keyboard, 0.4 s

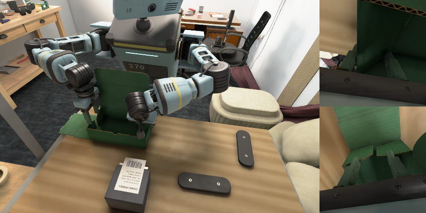R -277 526 522, 0 100 -1, 19 1 98, 57. L -45 558 515, 10 90 43, -98 1 20, 52. Base. Camera 627, 2 66 75, 100 -3 0

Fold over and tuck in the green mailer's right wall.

L> f5 e1 l2 x1
